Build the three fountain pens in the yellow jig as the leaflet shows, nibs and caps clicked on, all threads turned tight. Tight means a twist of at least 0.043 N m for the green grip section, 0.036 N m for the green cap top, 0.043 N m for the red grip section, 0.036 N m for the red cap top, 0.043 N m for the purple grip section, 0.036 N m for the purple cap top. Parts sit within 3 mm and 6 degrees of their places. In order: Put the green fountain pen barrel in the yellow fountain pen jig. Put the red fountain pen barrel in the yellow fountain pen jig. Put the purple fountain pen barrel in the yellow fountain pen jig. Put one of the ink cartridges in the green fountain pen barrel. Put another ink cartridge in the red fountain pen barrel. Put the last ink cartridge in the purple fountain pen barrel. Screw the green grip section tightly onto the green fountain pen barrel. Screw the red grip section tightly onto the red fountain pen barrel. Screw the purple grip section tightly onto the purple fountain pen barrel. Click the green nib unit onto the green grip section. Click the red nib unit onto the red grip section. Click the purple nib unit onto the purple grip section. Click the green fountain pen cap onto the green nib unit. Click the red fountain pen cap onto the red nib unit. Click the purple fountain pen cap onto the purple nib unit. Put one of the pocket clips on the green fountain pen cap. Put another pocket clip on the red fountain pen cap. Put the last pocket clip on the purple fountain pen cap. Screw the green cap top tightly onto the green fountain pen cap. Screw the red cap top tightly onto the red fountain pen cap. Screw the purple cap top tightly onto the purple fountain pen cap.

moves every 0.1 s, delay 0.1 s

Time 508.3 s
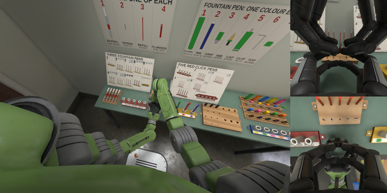C559 R522692346500600500598500480012t518486631i518514631m482513630r482486630e543627272 L523699353523500597597500477000t518510631i518495630m482494632r482506632e463647258

Rt500503500i500497500m500498500r500502500 Li499504498
Rt500502499i500497498m500498499r500502499 Li499504498
R500499499t500503498i500496497m500496498r500504498 Li499504498
Rt500499500i500499500m500499500r500501500 Li499504498
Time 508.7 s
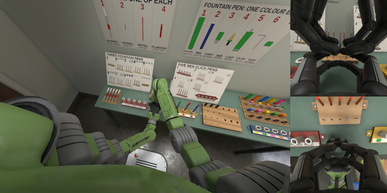C559 R522692346500600500598500480006t518489630i518511629m482511629r482489629e543627272 L523699353523500597597500477000t518510631i518495630m482494632r482506632e463647258

Rt500501499i500497499m500498499r500503499 Li499504498
Rt500501500m500498500 Li499504498
Rt500500501i500500501m500500501r500500501 Li499504498
Rt500502500i500498500m500497500r500502500 Li499504498
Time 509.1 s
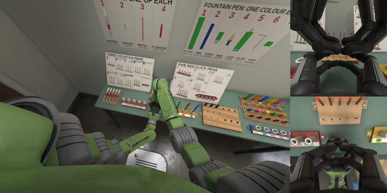C559 R522692346500600500598500480004t518489630i518509629m482510629r482491629e543627272 L523699353523500597597500477000t518510631i518495631m482494632r482506632e463647258

Rt500500501i500501501m500500501r500500501 Li499504498
Ri500501501m500501501r500499501 Li499504498
Li499504498
Li499504498
R500500499 Li498504498
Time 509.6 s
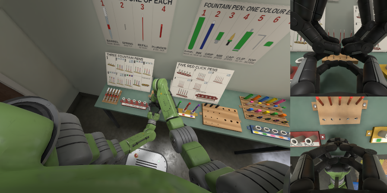C559 R522692346500600500598500480004t518489630i518510630m482510630r482490630e543627272 L523699353523500597597500477000t518510631i518495631m482494632r482506632e463647258

R500501499 Li498504498
Li498504498
Li498504498
Li498504498
